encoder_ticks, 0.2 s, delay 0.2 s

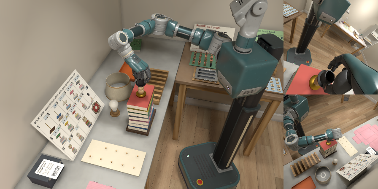R joints 101 40 -90 80 135 -101 -90, 495 -119 336, -1 1 -100, -73 68 2, 42, tips 15 18 124, 24 75 125, 6 75 126, -10 40 66, -22 39 59. Torso joints 713. Base. Camera 690 729 1054, -16 -70 -69, -97 24 -1
3192,2503,1027,2962,3583,903,1026,42,15,18,124,24,75,125,6,75,126,-10,40,66,-22,39,59,713,0,0,2048

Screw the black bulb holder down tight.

3205,2514,1005,2970,3591,924,1043,31,15,24,124,23,71,125,6,70,125,-10,40,66,-21,38,59,713,0,0,2048
